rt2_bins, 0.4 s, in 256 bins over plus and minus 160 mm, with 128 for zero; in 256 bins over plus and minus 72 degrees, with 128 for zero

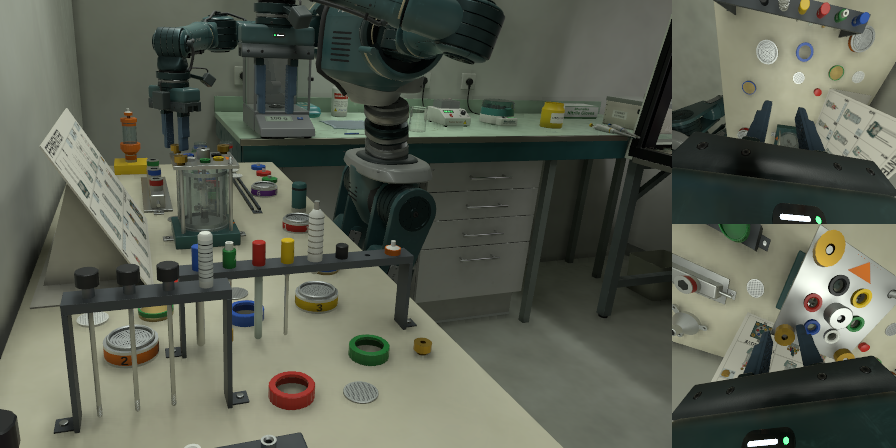R 491 47 202, -1 0 -100, -61 79 0, 34. L 359 418 333, 0 1 -100, 100 -5 0, 34. Base. Camera 569 1323 449, -32 -89 -32, -95 32 5

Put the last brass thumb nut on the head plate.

0 128 128 128 128 128 127 255 128 128 128 128 128 128 177 128 128 128
